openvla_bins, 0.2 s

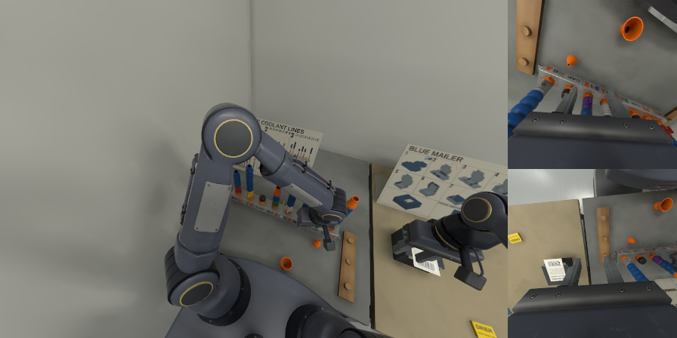R 409 222 446, 0 65 76, -92 -30 26, 42. L 198 205 618, 0 53 85, -100 -4 3, 56. Base. Camera 743, 0 -66 -75

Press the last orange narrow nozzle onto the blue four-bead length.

128 130 128 128 128 128 97 156 149 139 132 135 136 130 128 128 128
